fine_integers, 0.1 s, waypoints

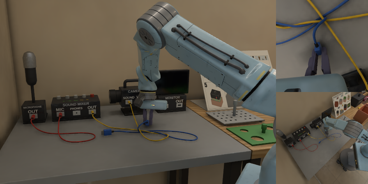R 577 -190 19, -7 15 -99, 91 41 0, 11. Camera 62 598 372, 56 -79 -24, -82 -58 0
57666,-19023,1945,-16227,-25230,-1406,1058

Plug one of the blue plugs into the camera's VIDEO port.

57786,-18938,1995,-16222,-25256,-1425,3079
